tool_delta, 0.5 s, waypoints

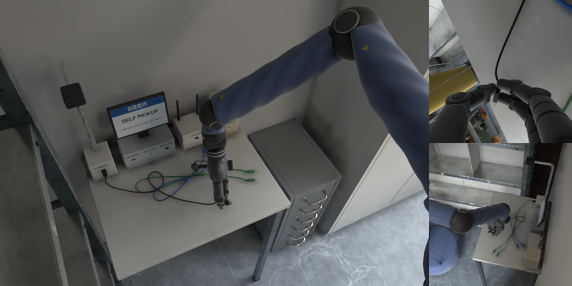R 45 1115 636, 11 92 -38, 5 37 93, 0, tips 0 -19 179, 15 2 170, -15 5 173. Base. Camera 1166, 2 78 62, 100 -2 0

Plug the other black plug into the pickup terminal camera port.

R516471493497518556500t500530485i500491496m500481490 B500500500
